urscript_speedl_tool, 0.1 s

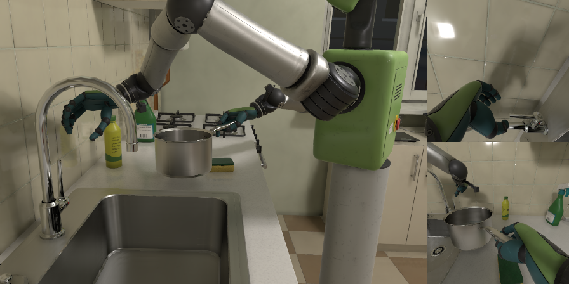R 55 305 1165, -32 75 -57, -94 -21 26, 0, tips 24 74 101, 22 80 127, 7 40 65, -10 38 58, -21 38 55. L -326 228 882, -27 69 -68, 96 26 -12, 47, tips 15 -16 124, 21 -77 125, 4 -78 125, -13 -78 122, -28 -80 109. Camera 435, 1 27 96, 100 -2 0

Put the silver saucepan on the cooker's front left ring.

speedl(in_tool([-0.184, 0.000, -0.186, -0.32, -0.14, 0.40]), a=5) # right
rq_move(255) # right
set_thumb([0.000, 0.000, 0.000]) # right
set_index([0.000, 0.000, 0.000]) # right
set_middle([0.000, 0.000, 0.000]) # right
set_ring([0.000, 0.000, 0.000]) # right
set_little([0.000, 0.000, 0.000]) # right
speedl(in_tool([0.000, 0.000, 0.000, 0.00, 0.00, 0.00]), a=5) # left
rq_move(130) # left
set_thumb([0.000, 0.000, 0.000]) # left
set_index([0.000, 0.000, 0.000]) # left
set_middle([0.000, 0.000, 0.000]) # left
set_ring([0.000, 0.000, 0.000]) # left
set_little([0.000, 0.000, 0.000]) # left
